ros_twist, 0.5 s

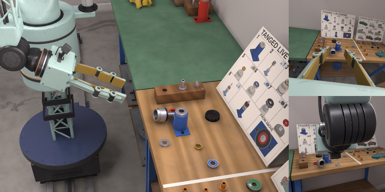R 629 257 173, 12 89 -44, 99 -13 2, 70. Camera 1600 154 940, -76 15 -63, 19 98 0

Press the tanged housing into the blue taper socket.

twist: {linear: {x: 0.006, y: 0.141, z: -0.145}, angular: {x: -0.02, y: 0.02, z: 0.42}}
gripper: {position: 0.070}
